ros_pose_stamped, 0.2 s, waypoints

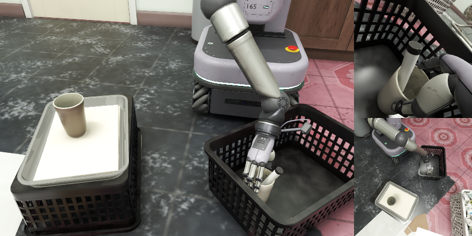R 561 48 81, 16 15 -98, 87 -48 7, 60, tips 13 9 104, 18 86 105, 3 78 106, -10 76 102. Camera 1085 -74 636, -79 -16 -59, -20 98 0
pose: {position: {x: 0.5613, y: 0.0484, z: 0.0814}, orientation: {x: -0.853, y: -0.510, z: -0.109, w: 0.022}}
gripper: {position: 0.0604}
thumb: {thumb_x: 0.0128, thumb_y: 0.0092, thumb_z: 0.1043}
index: {index_x: 0.0178, index_y: 0.0859, index_z: 0.1053}
middle: {middle_x: 0.0032, middle_y: 0.0784, middle_z: 0.1057}
ring: {ring_x: -0.0102, ring_y: 0.0765, ring_z: 0.1022}

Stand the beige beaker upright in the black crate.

pose: {position: {x: 0.5615, y: 0.0484, z: 0.0798}, orientation: {x: -0.854, y: -0.509, z: -0.107, w: 0.023}}
gripper: {position: 0.0474}
thumb: {thumb_x: 0.0128, thumb_y: 0.0096, thumb_z: 0.1043}
index: {index_x: 0.0178, index_y: 0.0860, index_z: 0.1053}
ring: {ring_x: -0.0102, ring_y: 0.0764, ring_z: 0.1022}
